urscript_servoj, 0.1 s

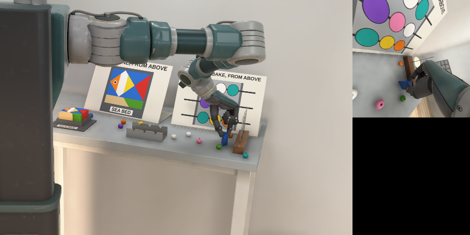R joints 97 83 -124 102 47 -84 94, 382 -540 43, -32 -12 -94, 35 -94 0, 3, tips 15 33 124, 16 58 125, 6 43 72, -10 40 64, -21 39 57. Torso joints 724. Base. Camera -1081 -189 606, 94 -12 -33, -11 -99 6
servoj([1.6844, 1.4499, -2.1596, 1.7874, 0.8218, -1.4736, 1.6386])
rq_move(248)
set_thumb([0.015, 0.033, 0.124])
set_index([0.016, 0.058, 0.125])
set_middle([0.006, 0.043, 0.072])
set_ring([-0.010, 0.040, 0.064])
set_little([-0.021, 0.039, 0.057])
set_torso([0.724])
set_base([0.000, 0.000, 0.0000])

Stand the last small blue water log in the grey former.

rq_move(255)
set_thumb([0.016, 0.042, 0.122])
set_index([0.018, 0.051, 0.123])
set_middle([0.006, 0.043, 0.069])
set_ring([-0.010, 0.040, 0.061])
set_little([-0.020, 0.040, 0.055])
